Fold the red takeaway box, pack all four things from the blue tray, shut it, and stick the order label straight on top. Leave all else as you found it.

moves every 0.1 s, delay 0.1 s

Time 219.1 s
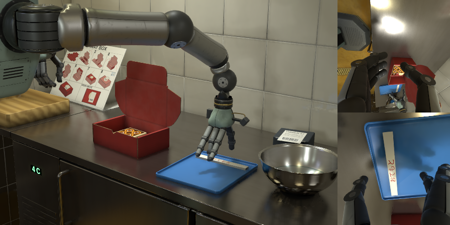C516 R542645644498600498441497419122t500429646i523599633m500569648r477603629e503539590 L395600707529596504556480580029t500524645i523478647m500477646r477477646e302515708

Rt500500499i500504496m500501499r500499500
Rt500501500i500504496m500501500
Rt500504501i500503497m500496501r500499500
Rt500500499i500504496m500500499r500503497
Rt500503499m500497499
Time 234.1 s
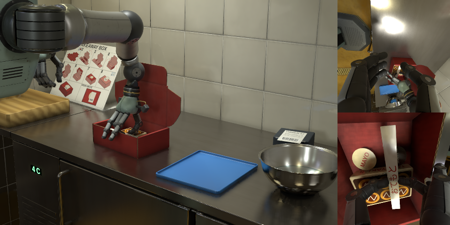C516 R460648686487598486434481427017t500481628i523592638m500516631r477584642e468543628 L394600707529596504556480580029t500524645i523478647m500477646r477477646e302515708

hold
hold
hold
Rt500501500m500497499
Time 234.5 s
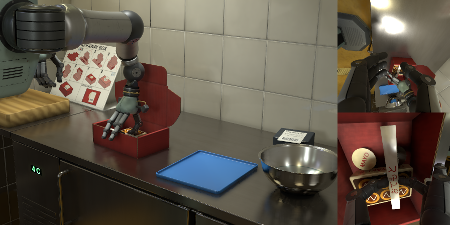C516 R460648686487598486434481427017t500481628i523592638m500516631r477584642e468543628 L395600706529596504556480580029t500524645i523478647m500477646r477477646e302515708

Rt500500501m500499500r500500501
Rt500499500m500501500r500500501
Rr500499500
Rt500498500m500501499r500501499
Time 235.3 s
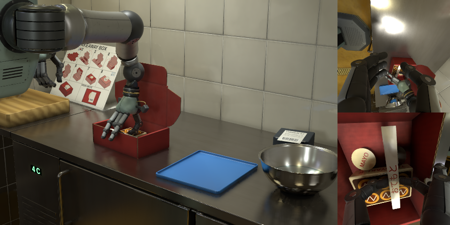C516 R460648686487598486434481427023t500479627i523592638m500520630r477585641e468543628 L394600706529596504556480580029t500524645i523478647m500477646r477477646e302515708

Rt500491503i500509493r500514491
Rt500492503i500506495r500510493
Rt500492502i500504496r500506495
Rt500493503
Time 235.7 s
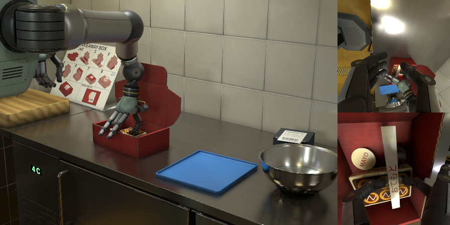C516 R460648686487598486434481427032t500474627i523601631m500524630r477601631e468543628 L394600706529596504556480580029t500524645i523478647m500477646r477477646e302515708

Rt500493503i500502498r500502498
Ri500504496r500503497
Rt500495504i500504496
R500497498
R501490498500500500500
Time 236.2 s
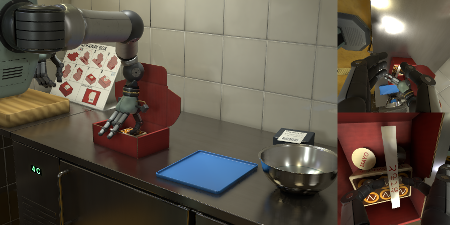C516 R460647686487598487434482427034t500472628i523600632m500524630r477600631e469542628 L394600706529596504556480580029t500524645i523478647m500477646r477477646e302515708

R501481498501500499500t500497503
R501473497502500499500t500503499
R505467494505500499500t500505498 L509490499501501500500
R510461489509500499500t500506498 L526475503502502501500
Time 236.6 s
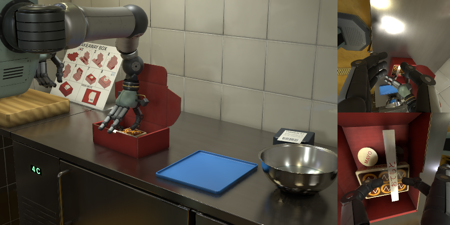C516 R460640686489599488434483427038t500469631i523599632m500524630r477600631e472537626 L395600707529596504557480580029t500524645i523478647m500477646r477477646e302515708

R518461483512501501500e544472459 L540465505503503501500t500501500i500499500m500499500r500499500
R526467478513501505500 L545464504503503501500
R531474473513501509500 L545468503503503501500i500498500r500498500
R536477469513501510500 L545472502503503501500t500501500i500499500m500499500r500499500e546476497
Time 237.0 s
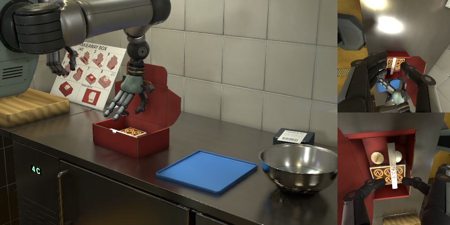C516 R468625681487599504433494426032t500474630i523599632m500524630r477600631e491526608 L409588709528596506560478577030t500525645i523477647m500477646r477477646e317505710

R540478468514500511500 L545478501502503501500t500501500i500499500m500499500r500499500e548479495
R541479470514500511500 L546483500502503501500
R540478476513500512500 L546489498501502501500
R540478484511500513500 L547492498500501502500
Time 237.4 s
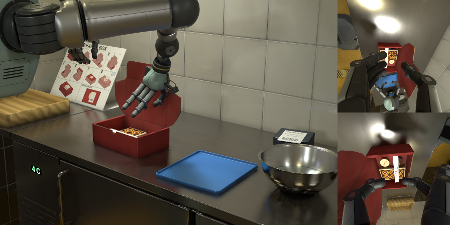C516 R485615668472593525433499426032t500474629i523599632m500524630r477600631e507526578 L429578710526596508564477573032t500526645i523476647m500476647r477476647e337496708

R541477491510501514500 L548493497499500503500
R542476498510501515500 L549493496499500502500
R543475504510500515500 L549495495499500502500
R544475509510500515500 L550495494499500502500e559501471
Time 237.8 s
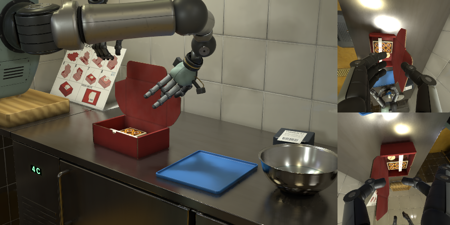C516 R503605665454580539432497426032t500474629i523599632m500524630r477600631e510528565 L451575709522597506565481573032t500526645i523476647m500476647r477476647e361494702

R534480509509501511500 L552496492499500502500
R515489505505501505500 L553497492499500502500
L540497492499500502500
L518497495
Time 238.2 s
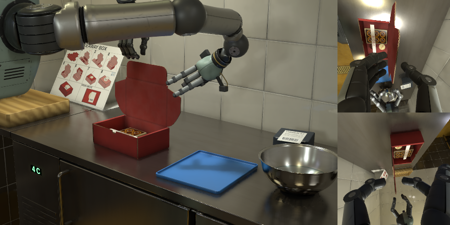C516 R518597668443567547433495426032t500474629i523599632m500524630r477600631e509529572 L474575706517598503566486573032t500526645i523476647m500476647r477476647e387496688

L501498499
hold
L496499502
hold
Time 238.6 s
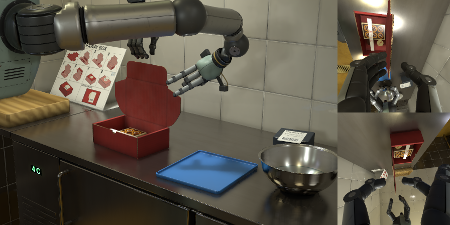C516 R517597668443567548433495426032t500474629i523599632m500524630r477600631e509529571 L479574704517599503567487573032t500526645i523476647m500476647r477476647e393498683

hold
R499501499 L498500499
L496500500
R496499500
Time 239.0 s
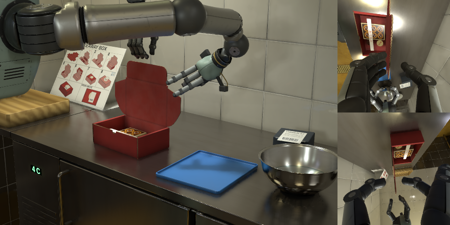C516 R518597668443567548433495426032t500474629i523599632m500524630r477600631e509529572 L480574705517599503567486573032t500526645i523476647m500476647r477476647e393498683

hold
hold
Ri500502498
Rt500495506i500499501m500505506r500499501
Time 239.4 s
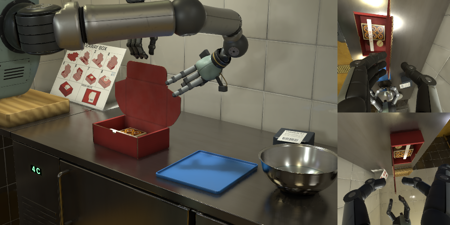C516 R517597668443567548433495426032t500474629i523599632m500524630r477600631e509529571 L479574705517599503566486574032t500526645i523476647m500476647r477476647e393498683

Rt500482514i500492506m500521515r500493505
Rt500463517i500484510m500538517r500484511
Rt500458511i500478512m500543510r500477513 L497499500
Rt500469504
